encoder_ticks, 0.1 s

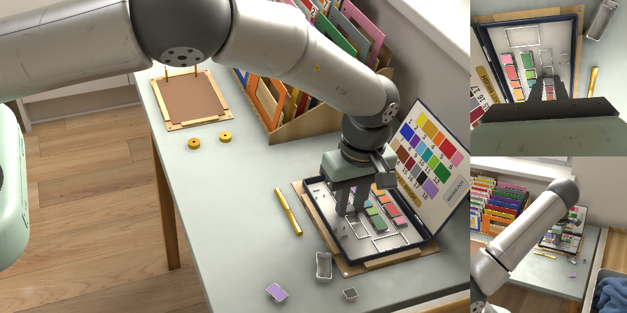R joints 28 65 34 78 -42 50 -72, 648 -87 25, -1 0 -100, -100 0 1, 22. Torso joints 541. Base. Camera 265 -644 726, 23 71 -67, 95 -30 0
2372,2790,2435,2940,1569,2611,1226,22,541,0,0,2048

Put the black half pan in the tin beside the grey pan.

2374,2783,2438,2943,1572,2616,1225,33,541,0,0,2048
